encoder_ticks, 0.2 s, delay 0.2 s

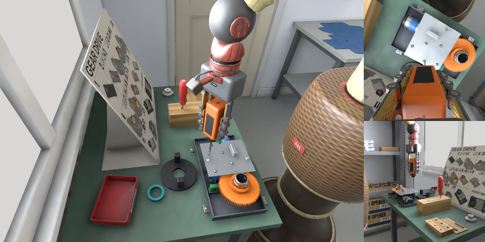R joints -1 9 32 104 0 35 152, 516 6 203, 0 0 -100, -48 88 0, 41. Torso joints 259. Base. Camera 685 394 617, -15 -71 -69, -98 19 2
2041,2147,2414,3234,2049,2443,3774,41,259,0,0,2048

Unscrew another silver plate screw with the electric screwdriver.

2041,2163,2423,3227,2049,2424,3773,32,259,0,0,2048
